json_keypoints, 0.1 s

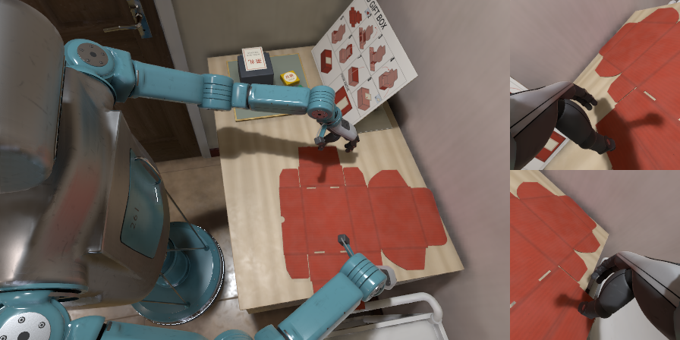R 650 -182 888, -14 1 -99, 99 -5 -14, 52, tips 15 13 124, 21 80 126, 4 81 126. L 659 216 889, -10 1 -99, -99 5 10, 73, tips 15 -3 125, 21 -91 126, 4 -91 125. Base. Camera 357 -249 1704, 5 45 -89, 100 -9 1
{"right": {"points": [667.3, -183.1, 1006.6, 614.6, -180.5, 893.0, 685.7, -184.0, 882.7], "thumb": [15.2, 13.5, 124.1], "index": [20.8, 80.4, 125.6], "middle": [4.0, 80.5, 125.6]}, "left": {"points": [671.5, 214.7, 1008.7, 613.1, 217.8, 894.0, 705.4, 213.4, 884.6], "thumb": [15.3, -2.8, 124.6], "index": [21.1, -90.8, 125.6], "middle": [4.2, -90.6, 125.3]}, "base": [0.0, 0.0, 0.000]}

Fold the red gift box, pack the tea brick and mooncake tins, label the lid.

{"right": {"points": [665.8, -181.0, 1008.0, 613.2, -178.8, 894.4, 684.3, -182.2, 884.1], "thumb": [15.3, 13.5, 124.1], "index": [21.1, 79.5, 125.7]}, "left": {"points": [670.3, 216.4, 1009.4, 611.9, 219.3, 894.7, 704.5, 214.8, 885.3], "thumb": [15.4, -2.5, 124.6], "index": [21.0, -90.9, 125.5], "middle": [4.2, -91.3, 125.3]}, "base": [7.2, -2.8, -0.021]}
